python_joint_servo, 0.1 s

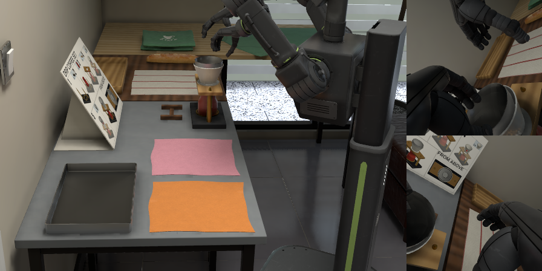R joints 131 47 -108 113 -90 70 -124, 501 -144 280, 0 0 -100, 98 18 0, 81, tips 13 -16 100, 18 95 100, 3 96 102, -10 96 99, -23 93 82. L joints 141 13 -111 122 73 -68 104, 440 -48 262, 30 0 -95, -94 18 -30, 31, tips 13 -17 104, 18 -61 105, 4 -61 105, -10 -61 102, -23 -63 91. Torso joints 626. Base. Camera -324 1724 795, 39 -83 -41, -90 -43 2
right.servo_j([2.294, 0.826, -1.880, 1.973, -1.569, 1.222, -2.160])
right.gripper.move(0.081)
right.move_thumb(0.013, -0.016, 0.100)
right.move_index(0.018, 0.095, 0.100)
right.move_middle(0.003, 0.096, 0.102)
right.move_ring(-0.010, 0.096, 0.099)
right.move_little(-0.023, 0.093, 0.082)
left.servo_j([2.461, 0.221, -1.931, 2.128, 1.276, -1.187, 1.822])
left.gripper.move(0.031)
left.move_thumb(0.013, -0.017, 0.104)
left.move_index(0.018, -0.061, 0.105)
left.move_middle(0.004, -0.061, 0.105)
left.move_ring(-0.010, -0.061, 0.102)
left.move_little(-0.023, -0.063, 0.091)
torso.move(0.626)
base.move(0.000, 0.000, 0.000)

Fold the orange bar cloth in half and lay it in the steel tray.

right.servo_j([2.333, 0.813, -1.898, 1.949, -1.531, 1.221, -2.179])
right.gripper.move(0.080)
right.move_index(0.018, 0.096, 0.100)
right.move_little(-0.024, 0.093, 0.082)
left.servo_j([2.478, 0.232, -1.913, 2.111, 1.312, -1.189, 1.783])
left.move_middle(0.004, -0.060, 0.105)
